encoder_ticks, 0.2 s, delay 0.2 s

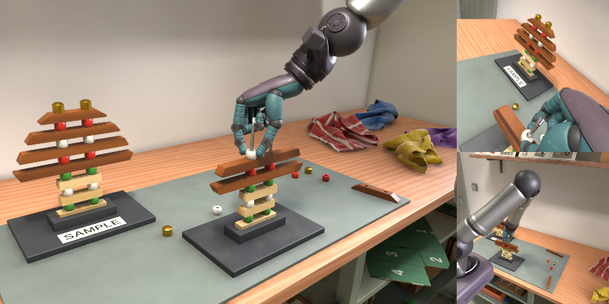R joints 45 51 51 120 -27 2 -12, 468 104 184, -14 26 -96, 87 50 0, 5, tips 16 33 124, 15 62 125, 6 45 63, -10 42 56, -22 42 51. Torso joints 853. Base. Camera 29 537 394, 71 -62 -33, -64 -77 4
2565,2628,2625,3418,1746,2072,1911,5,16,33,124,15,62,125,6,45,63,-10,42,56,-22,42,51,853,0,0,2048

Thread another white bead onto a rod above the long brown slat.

2576,2620,2639,3419,1749,2085,1912,14,15,26,124,15,69,125,6,44,65,-10,42,58,-21,41,52,853,0,0,2048
